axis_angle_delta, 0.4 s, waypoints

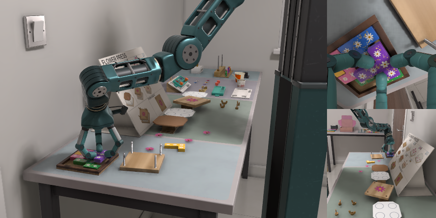R 510 159 27, -3 1 -100, -18 98 2, 27, tips 0 -21 136, 21 12 137, -17 10 137. Base. Camera 351 1127 449, -2 -96 -28, -100 2 1

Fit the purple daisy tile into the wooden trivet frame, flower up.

position: -0.1 0.0 -0.7; rotation: -0.07 1.00 0.00 0.5; gripper: 1.2; thumb: 0.0 0.7 -0.5; index: -1.1 -0.4 -0.6; middle: 1.0 -0.5 -0.6
base: 0.0 0.0 0.0
